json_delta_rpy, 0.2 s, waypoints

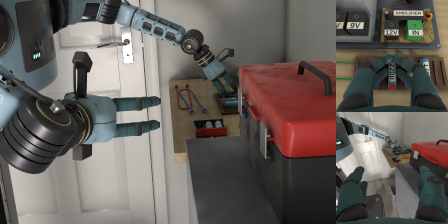R 343 -314 236, 18 97 -19, 98 -19 -4, 112, tips 19 -66 131, 19 66 131, -19 66 131, -19 -66 131. L 565 505 33, 57 6 -82, 10 -99 0, 0, tips 19 7 130, 19 -6 130, -19 -15 131, -19 16 131. Base. Camera 498 -986 444, -10 95 -30, 99 8 -6

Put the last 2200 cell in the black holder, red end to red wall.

{"right": {"position": {"x": 0.0, "y": 0.2, "z": 0.0}}, "left": {"position": {"x": -0.5, "y": 0.1, "z": 1.4}, "rotation": {"roll": 0.0, "pitch": 0.1, "yaw": 1.0}, "thumb": {"thumb_x": 0.0, "thumb_y": -2.6, "thumb_z": -0.9}, "index": {"index_x": 0.0, "index_y": 3.3, "index_z": -1.6}, "middle": {"middle_x": 0.0, "middle_y": 4.3, "middle_z": -1.2}, "ring": {"ring_x": 0.0, "ring_y": -4.1, "ring_z": -1.1}}}
